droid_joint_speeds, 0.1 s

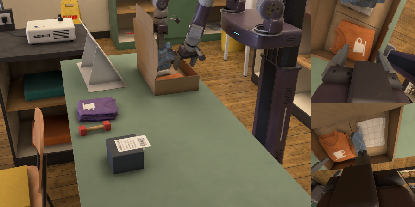R joints -5 40 11 101 0 28 4, 465 -155 166, 0 0 -100, 2 -100 0, 3. L joints -16 16 64 83 84 22 -142, 388 6 111, 11 -42 -90, -97 -23 -1, 84. Torso joints 817. Base. Camera 926 1670 815, -20 -86 -47, -97 23 -1

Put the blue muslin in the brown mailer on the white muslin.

[-0.04, 0.03, 0.02, -0.01, 0.00, -0.04, 0.04, 0.98, 0.00, 0.00, 0.00, 0.00, 0.00, 0.00, 0.00, 0.11, 0.000, 0.000, 0.000, 0.00]
